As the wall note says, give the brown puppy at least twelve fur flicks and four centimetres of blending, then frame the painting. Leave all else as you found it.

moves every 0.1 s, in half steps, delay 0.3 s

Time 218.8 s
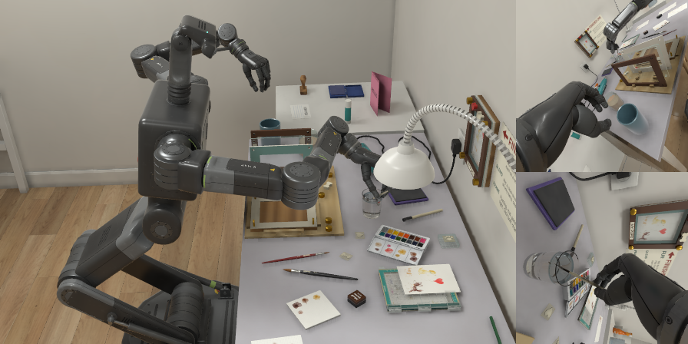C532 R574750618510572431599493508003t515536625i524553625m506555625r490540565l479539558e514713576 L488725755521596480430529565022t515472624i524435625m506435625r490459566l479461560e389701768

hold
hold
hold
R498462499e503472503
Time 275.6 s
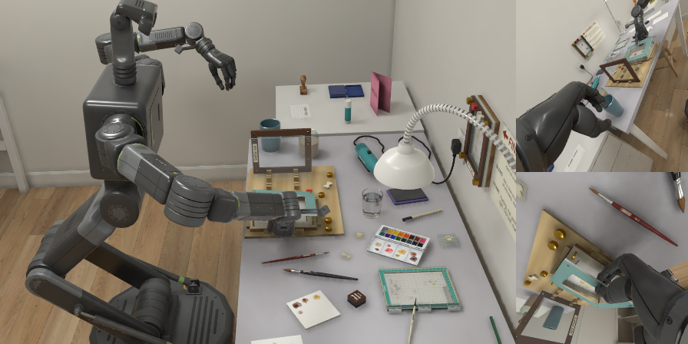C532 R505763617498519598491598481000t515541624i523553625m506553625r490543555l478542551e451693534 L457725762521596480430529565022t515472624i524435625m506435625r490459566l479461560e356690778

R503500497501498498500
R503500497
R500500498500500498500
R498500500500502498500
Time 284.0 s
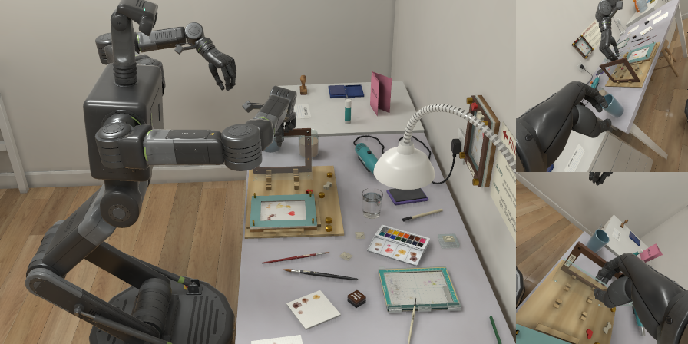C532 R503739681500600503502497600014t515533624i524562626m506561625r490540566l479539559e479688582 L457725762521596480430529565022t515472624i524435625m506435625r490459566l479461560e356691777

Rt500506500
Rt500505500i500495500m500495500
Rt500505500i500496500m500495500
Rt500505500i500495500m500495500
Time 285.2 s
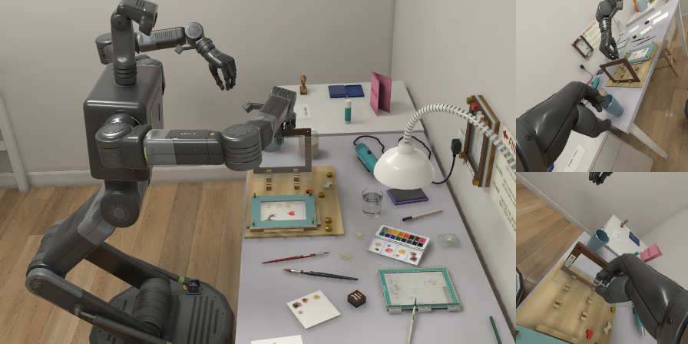C532 R503739681500600503502497600000t515542624i524553625m506553624r490540563l479539557e479688582 L457725762521596480430529565022t515472624i524435625m506435625r490459566l479461560e356691777

hold
Rr500501497l500501498
hold
hold
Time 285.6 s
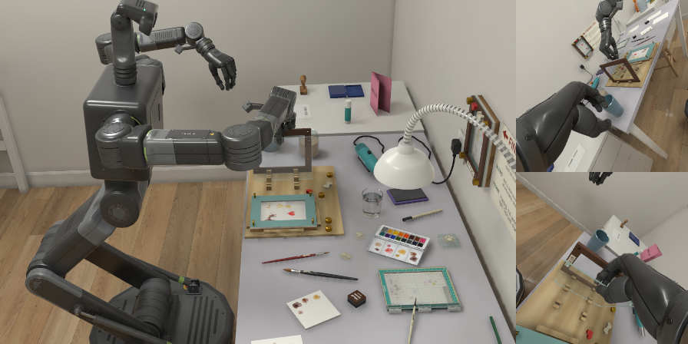C532 R503739681500600503502497600000t515542623i524553625m506553624r490540560l479539554e479688582 L457725762521596480430529565022t515472624i524435625m506435625r490459566l479461560e356691777

Rr499501499l500501499
hold
hold
R500486498r500502499l500501499
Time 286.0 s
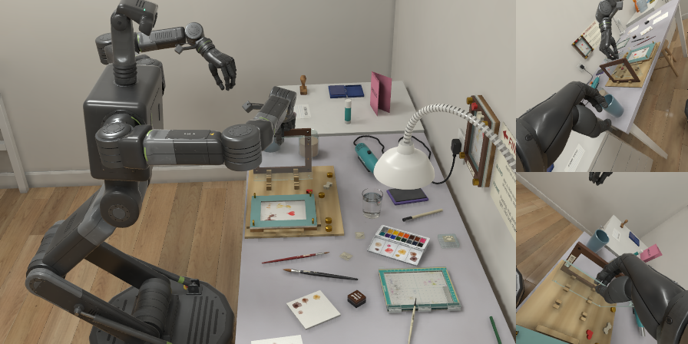C532 R503739681500600503502497600000t515542623i524553625m506553624r491541557l479540552e479688582 L457725762521596480430529565022t515472624i524435625m506435625r490459566l479461560e356691777

R499470496500500502500e498476500
R500436492499506506500e498464500
R505408485499514513500e495452495
R508402465499534531500e492456481
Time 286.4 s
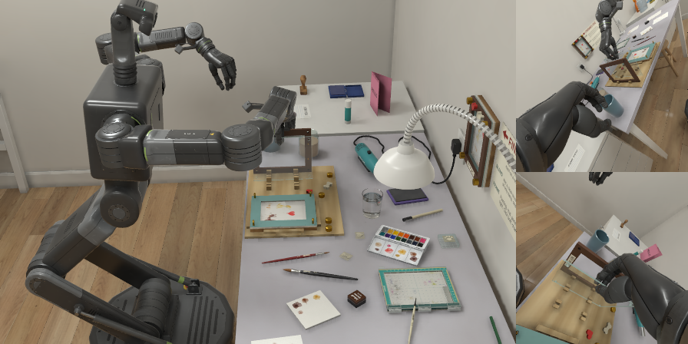C532 R503738681500600503502497600000t515542623i524553625m506553624r490542556l478542551e479688582 L457725762521596480430529565022t515472624i524435625m506435625r490459566l479461560e356691777

R512414446501554549500e488464464
R513442431501564559500e484478448
R512464425502566561500e480486439
R509486424500564562500e477496436
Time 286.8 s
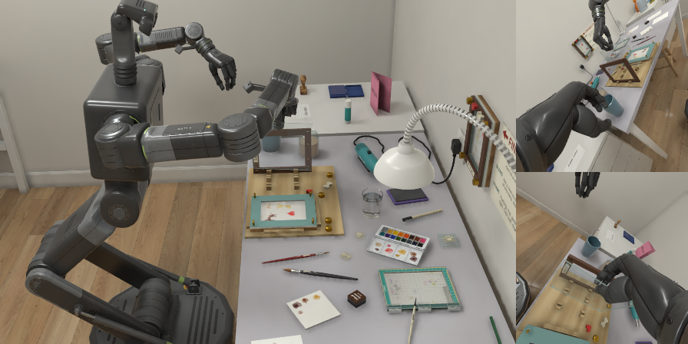C532 R503722678490599503514498599000t515542623i524553625m506553624r490543556l478542551e478679580 L457725762521596480430530565022t515472624i524435625m506435625r490459566l479461560e356691777

R505500423500564562500t508543471i494475486
R504514421500564562500
R502522421500564562500
R502534421500564562500e461516429
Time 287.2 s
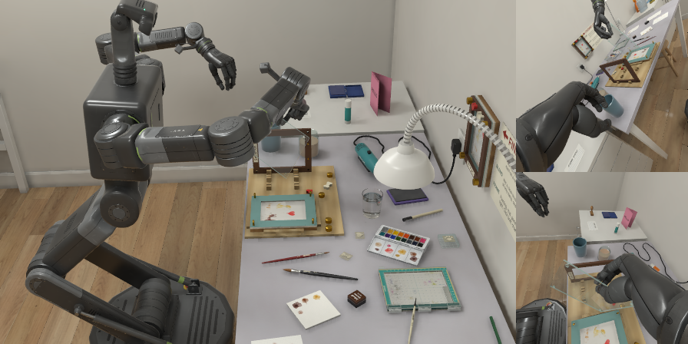C532 R504713664454587519555512582000t515542623i523553625m506553624r490543556l478542551e473676567 L457725762521596480430529565022t515472624i524435625m506435625r490459566l479461560e356690777

R500540422499566560500e458512432
R499548422500566562500e454516433
R497552425500564562500e453518439
R497558427500564562500e452520443
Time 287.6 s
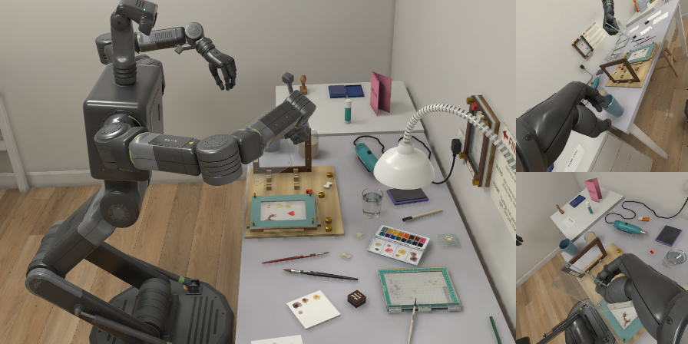C532 R503716651436564542575537555000t515542623i523553625m506553624r490543556l478542551e466679552 L457725762521596480430529565022t515472624i524435625m506435625r490459566l479461560e356690777

R496562431499564560500e451518448
R494572431497566560500e455518455
R496574437497566558500e456512461
R497580443495566559500e467510473
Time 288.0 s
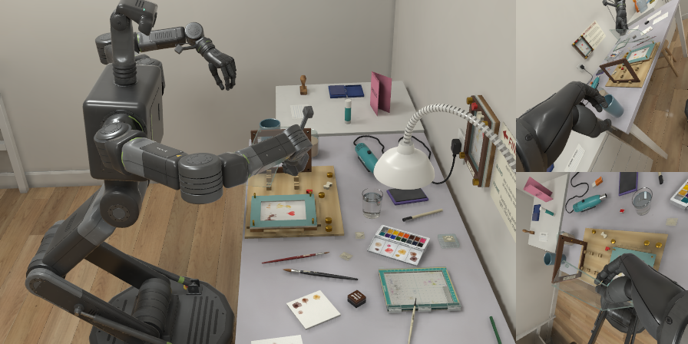C532 R503725636442536573569570520000t515542623i523553625m506553624r490543556l478542551e456683539 L457725762522596480430530565022t515472624i524435625m506435625r490459566l479461560e356690778

R497584449493564557500e480508484
R499574459493554549500
R500556471494540536500
R500530484496522519500
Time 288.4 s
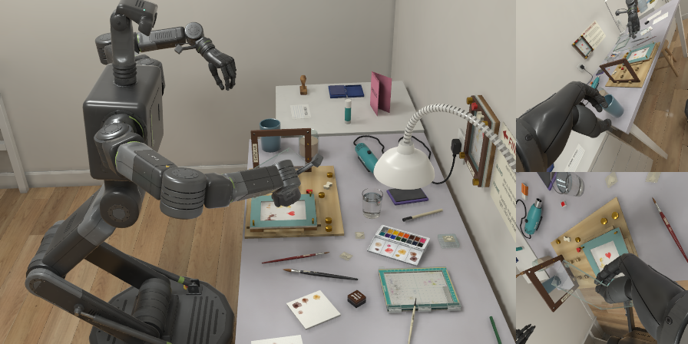C532 R503742622476517596531595491000t515542623i523553625m506553624r490543556l478542551e447686531 L457725762522596480430530565022t515472624i524435625m506435625r490459566l479461560e356690777

hold
hold
R500500500500500500500
hold
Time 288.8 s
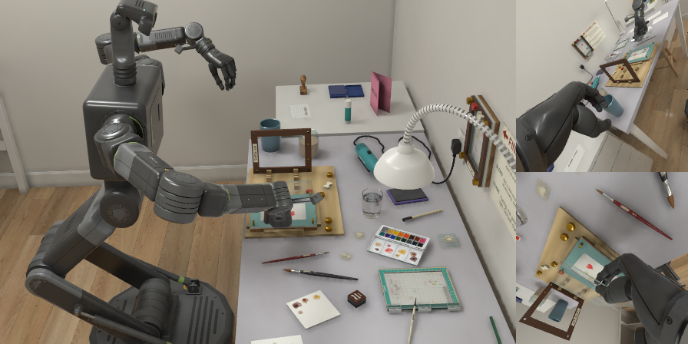C532 R504754616501517599501599483000t515542623i523553625m506553624r490543556l478542551e446687530 L457725762522596480430529565022t515472624i524435625m506435625r490459566l479461560e356691778

hold
hold
hold
hold
